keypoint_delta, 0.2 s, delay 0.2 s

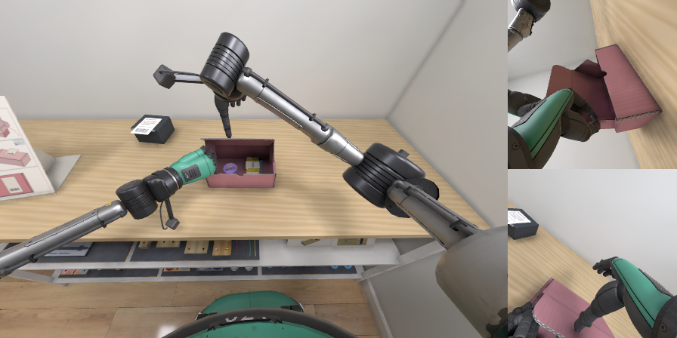R -68 254 420, -2 98 20, -6 -20 98, 96, tips 14 -12 123, 21 106 124, 4 106 125, -13 107 122, -28 103 103. L -138 365 373, -5 37 93, -98 19 -12, 0, tips 15 -37 124, 17 -54 124, 6 -45 63, -10 -43 56, -22 -42 51. Base. Head -4 43. Camera 485, 1 74 67, 100 -1 0

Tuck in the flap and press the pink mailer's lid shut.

R500500500500501500500500500t501499500i499500500m500500500r500499500l500501499 L500500500485503498516497502t500515499i499487501m500501504r500501503l500501502 B500500500 E501500
